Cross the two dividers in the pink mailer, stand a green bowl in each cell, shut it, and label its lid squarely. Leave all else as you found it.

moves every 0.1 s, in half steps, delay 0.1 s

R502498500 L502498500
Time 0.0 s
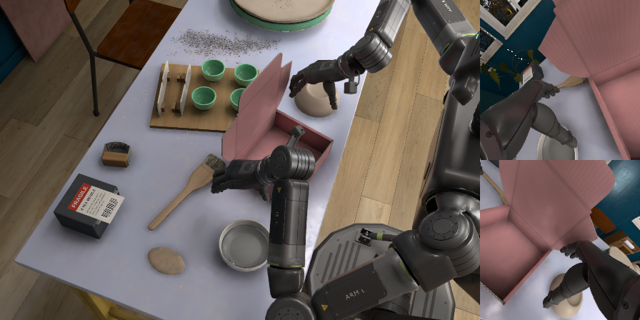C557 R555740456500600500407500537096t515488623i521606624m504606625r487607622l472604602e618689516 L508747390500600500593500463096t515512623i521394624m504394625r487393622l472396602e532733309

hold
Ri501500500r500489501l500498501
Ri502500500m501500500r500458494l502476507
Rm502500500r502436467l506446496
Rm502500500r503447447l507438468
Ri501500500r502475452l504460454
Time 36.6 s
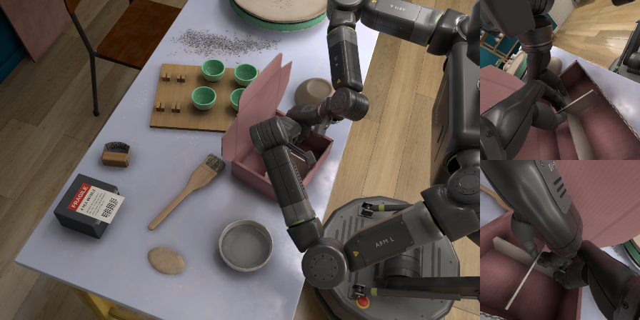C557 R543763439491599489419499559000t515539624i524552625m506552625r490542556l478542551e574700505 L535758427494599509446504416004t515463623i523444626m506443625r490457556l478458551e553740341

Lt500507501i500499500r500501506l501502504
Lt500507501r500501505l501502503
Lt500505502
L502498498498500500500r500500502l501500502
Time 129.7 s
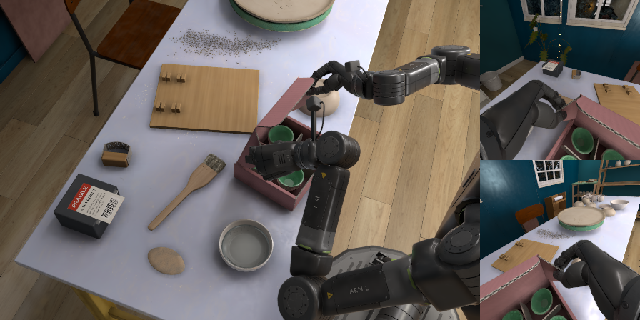C557 R551727452431572501499497600000t516540624i525553626m508553625r490543556l478541551e643721471 L517727403476578558593502536000t515460624i524448625m507448624r490457556l478458551e541732318

R507512473484528518500e482532466 L526512501523472491500
R505512473484528520500e484532464 L525512503525472489500
R503512473484526520500e490542451 L523512505525474491500
R501512474484524522500e497552440 L523512505525476493500
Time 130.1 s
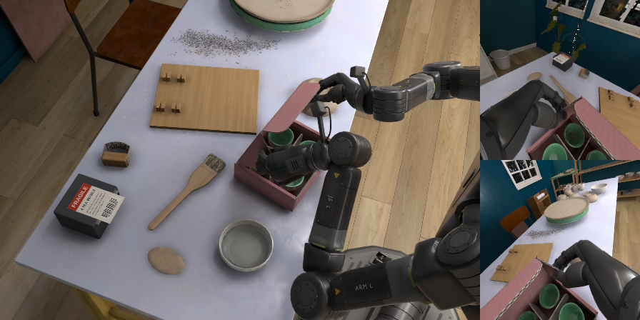C557 R553730447422562511522511597000t516540624i525553626m508553625r490543556l478541551e639731460 L522730403466568565582487556000t515461624i524448625m507447625r490457556l478458550e550739323

R501510476484522520500e501550437 L521512506525478493500
R500508482488516516500e502538449 L517508506519484494500e546526515
R498504486493510511500e504526463 L511506507514490496500t504473487i496513494m498512494e542522513
Rt504528487i495486494m497487494e504516479 Le525514507
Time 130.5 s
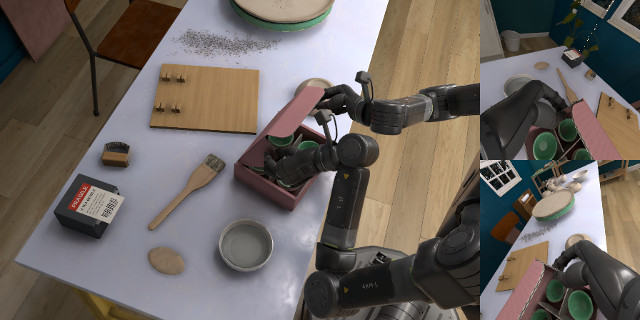C557 R553731444417554518535523591000t516540624i525553626m509554625r490543556l478541551e639739450 L525731403458560568571475565000t515461624i524448625m507447625r490457556l478458550e558744326

R497500494498498504500
hold
R497500494498498502500
hold
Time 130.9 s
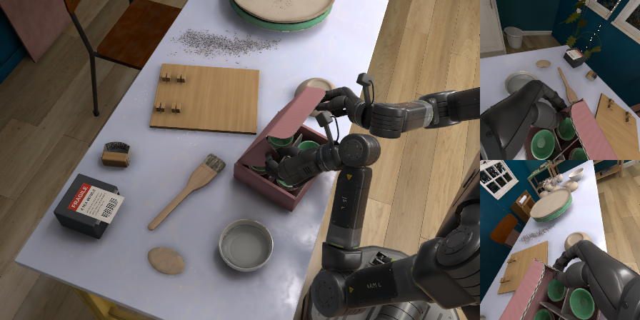C557 R553731444417552519535524590000t516540624i523553626m509554625r490543556l478541551e639740449 L525731403457559569570474566000t515461624i522448625m507447625r490457556l478458550e559744326

L504502504
R497502494496496504500 L506502503506502497500
R499504492497498508500e517514486 L508506503510502499500
R503510490499498512500e528520479 L512510501514502502500
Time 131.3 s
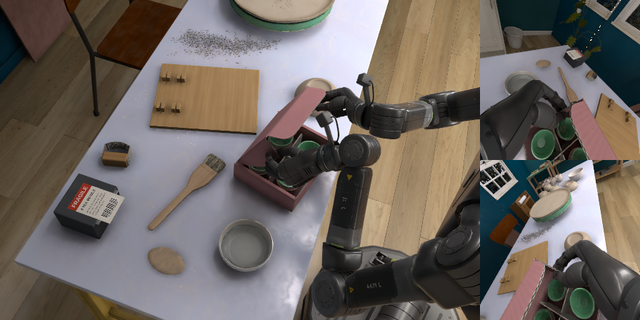C557 R553732444416552519536525590000t516540624i522553626m509554625r490543556l478541551e639740449 L525731403457558569570473566000t515461624i522447625m507446625r490457556l478458550e560745326

R506514485500498518500e539524475 L516516498517502506500
R510520483505498522500e553526472 L518522496517502510500e537520457
R512524482509496523500e563528467 L520526496518502514500e553524452
R514528482513496523500e567524466 L521530493518504518500e562524445
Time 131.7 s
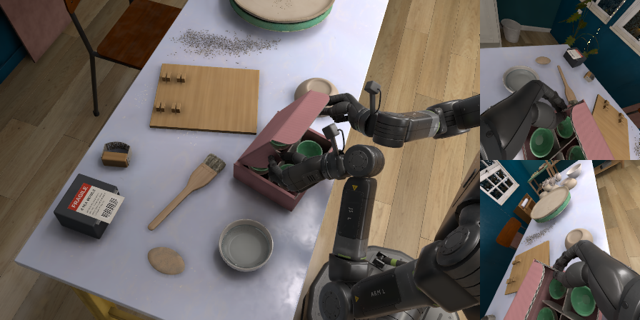C557 R555735442411540521534527590000t515540624i523553626m509555625r490543556l478541551e650746442 L528735402452547574571471564000t514461624i522448625m507446625r490457556l478458550e568749317

R514530482515496522500e569522466 L521532493517504522500e562520441
R514532484515496522500e565516466 L519534494515504522500e544510443
R512532484517496522500e561512469 L519534494513504523500
R511532487518496518500m496485493e548506480 L515534494511504523500
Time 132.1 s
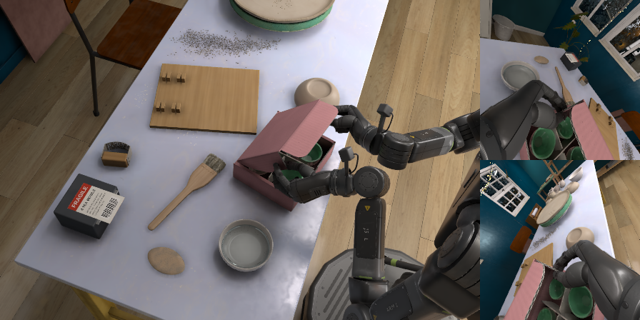C557 R559741440406524525530521593000t515540624i522553626m509555625r490543556l478541551e662750434 L531740400446531578575476562000t515461624i522448625m507446625r490457556l478458550e577751306

R509528489518496516500e534500494 L513530494508504521500
R505524491513496511500e520498502 L510524497506504515500
R503518494509496507500m504488495 L506516501503504512500
L504508504
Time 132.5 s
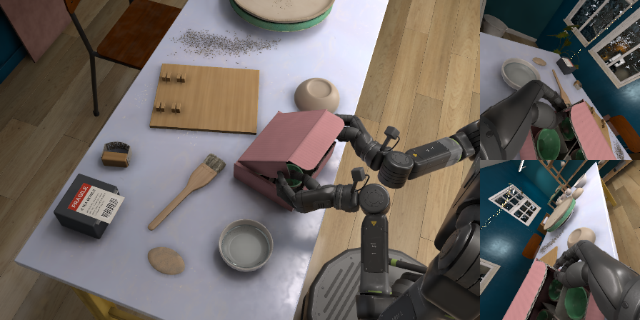C557 R560745438404512527529513595000t513540624i522553626m501555625r490543556l478541551e667750433 L533745398443520579578484561000t514461624i522448625m507446625r490457556l478458550e578751301

hold
Ri498485493m500486493
R498500496
R498500496500498500500t503521491i498488495m499489495 Lt504475489i499511496m498511495
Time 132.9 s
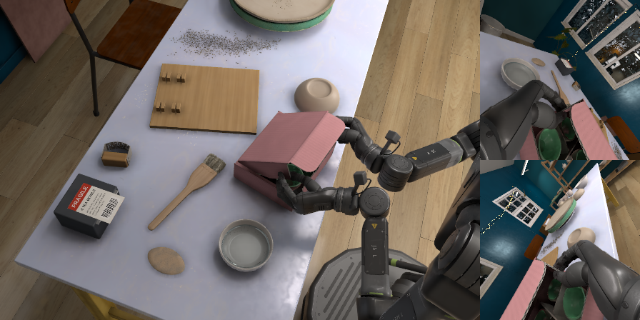C557 R561746438404510527528512595000t515540624i524554626m506555626r490543556l478541551e667750433 L533746398442518580579485560000t515461624i522448625m507446625r490457556l478458550e579751301

Rt501507498i498496499m500496499 Lt503479492i499509497m498509497
R498500498t500499500i499501500m501501500 L500502502t503483493i500507497m499507497
R498500502t500499500i499501500m501502500 L498502500t502485494i499506498m500506498
R500500504t500498500i499502500m501502500 L498502498t502487495i499505498m500505498
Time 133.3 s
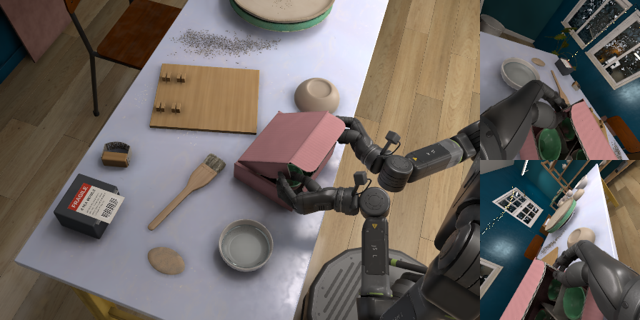C557 R561746438404510527528512595002t515539625i524555626m506556626r490543556l478541551e668750434 L533746398443518580579485560000t515461624i524447626m506446625r490457556l478458550e578751300

Rt500498500i499502500m500503500 L498502498t502488496i499504499
R502500502t500495500i500506500m500505500r500499501l500499501
R508500497t500495500i500507499m500506499r500499502l501498503 Lt502489496i499503499m500504499
R513500492r500498506l500498505
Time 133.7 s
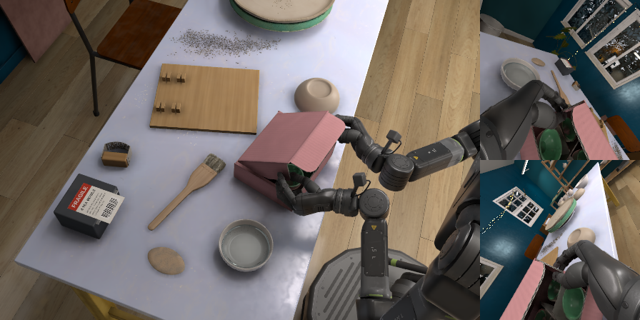C557 R561746438404510526527512595008t515536625i523558626m506560626r490543556l478541551e668749434 L533746397443518580579485560000t515462624i525448626m506446625r490457556l478458550e578751299

R520498486i500502499m500502499r500499504 Lt502489496
R526498483i501499500m500499500r500497504 L498500500
R522500485m500498500r500498503l501500502 Lt501490497
R515500490r500499503l501500502
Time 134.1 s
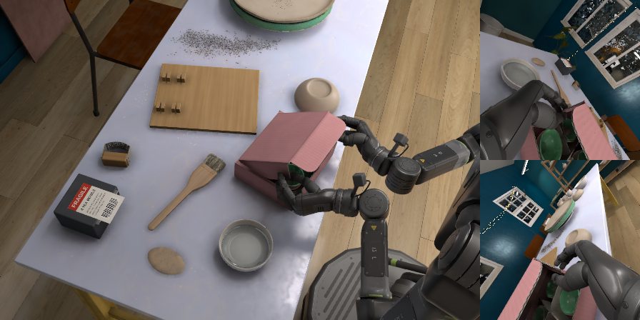C557 R566746435404510526527512596015t515533625i523563625m506563625r490541561l478539556e672749433 L533746397443518580579485559000t515462624i524448626m507446625r490457556l478458550e578750299

Rr500500502
Rr500500502l500500502
Rr500500502
Rl500500502
Rr500501501
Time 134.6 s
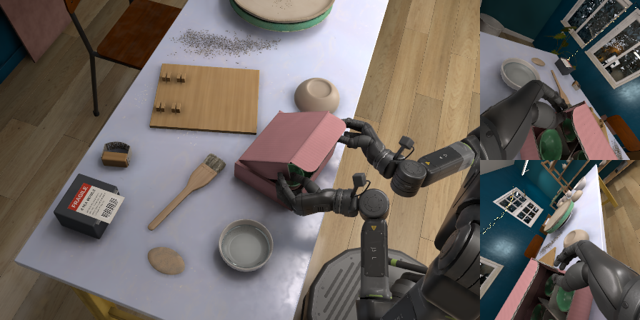C557 R568746434404510526527512596014t515533625i524562625m506562625r490539566l479539559e674749432 L533746397443518580579485559000t515462624i524448626m506446625r490457556l478458550e578750299

hold
L496502502
R496502502
L496502502
hold
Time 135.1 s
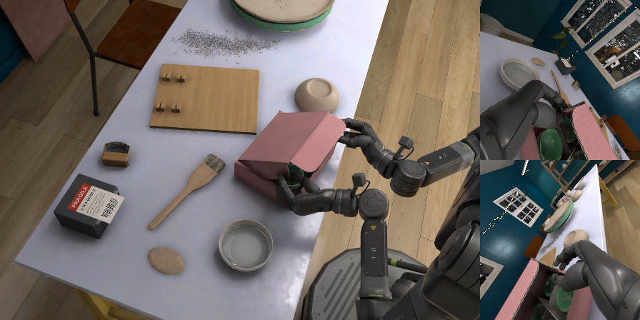C557 R568746434404510526527512596014t515533625i524562625m506562625r490540566l479539560e673749432 L533746397443518580579485559000t515462624i524448626m506446625r490457556l478458550e578750299

hold
R503498508502496496500t500498500i500501500m500501500e506492519
R510498517505492491500t500493500i500507500m500507500e516484536
R516496530507484487500t500487500i500512500m500512500 Lt503489496i499502499
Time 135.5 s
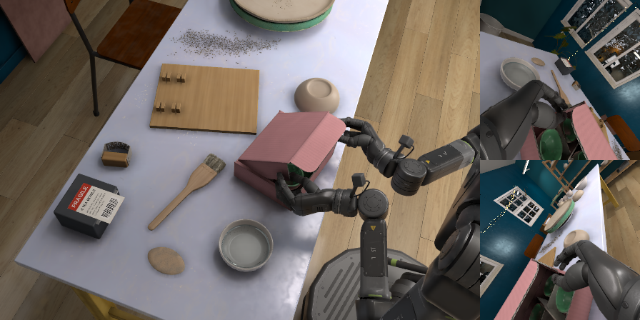C557 R569746436404513524525509596018t515531625i524563625m506563625r490540566l479539560e675748436 L533746398443518580579485559000t515462624i524448626m506446625r490457556l478458550e578750299

R519490542510478483500t500483500i500516500m500516500
R518480548512474479500t500482500i500517500m500517500
R510472549513474476500
R498464549513472476500
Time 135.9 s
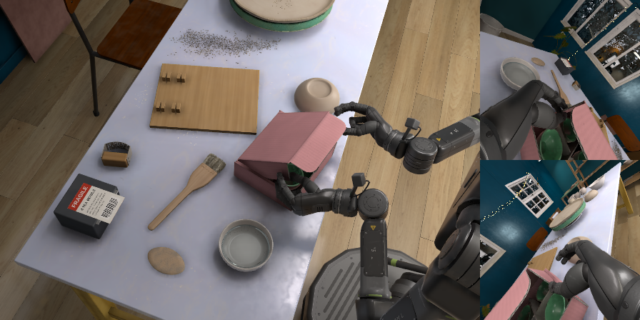C557 R572744443403524510510501599052t515513625i524581626m506581625r490540566l479539560e682741447 L533746398443518580579485559000t515462624i524448625m507446625r490457556l478458550e578750299

R487458544513472476500e508428584
R478452537513474476500e493430577
R471448530513474476500
R466448518513472476500
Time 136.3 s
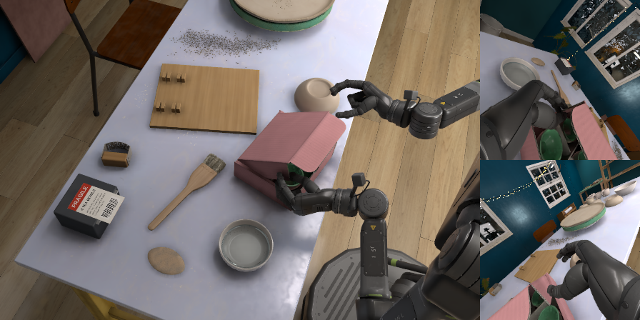C557 R569734452409542493487490599060t515509625i524584625m506584625r490540566l479539560e683723468 L533746398443518580579485559000t515462624i524448625m507446625r490457556l478458550e578750299

R463450508513472476500
R460450499513474474500
R458456489513474474500
R459464477513474474500
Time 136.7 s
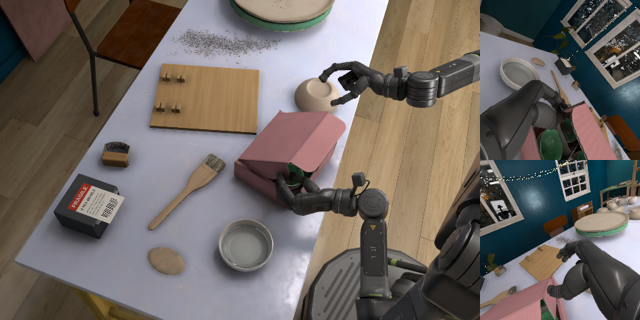C557 R561724452421558481466484593060t515509625i524584625m506584625r490540566l479539560e674714476 L533746398443518580579485559000t515462624i524448625m507446625r490457556l478458550e578750299

R462470468513474476500
R465476460515474476500e430478518
R468482453515474474500
R472488447515474474500
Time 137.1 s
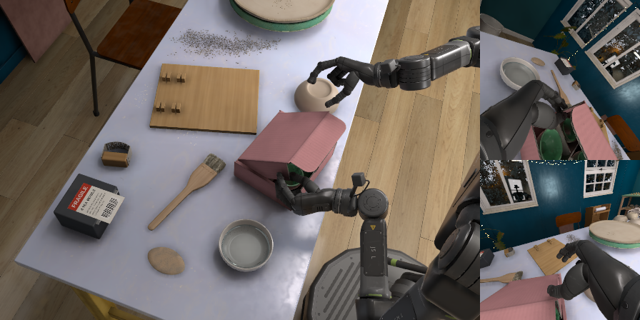C557 R555720445435572475448483584060t515509625i524584625m506584625r490540566l479539560e664711480 L533746398443518580579485559000t515462624i524448625m507446625r490457556l478458550e578750299

R475492440515474474500
R479498436515474476500
R482502432515476476500e416486490
R484508429515476476500e416486486
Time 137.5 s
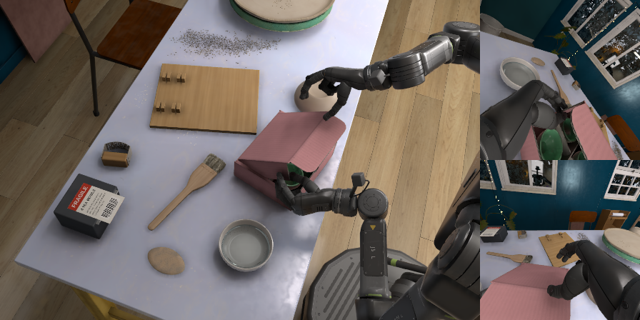C557 R551720432454585473431485571061t515509625i524584625m506584625r490540566l479539560e647708480 L533746398443518580579485559000t515462624i524448625m507446625r490457556l478458550e578751299

R488512431513478476500e421488479
R492518447510482483500
R495520460509488489500
R499526478505494493500
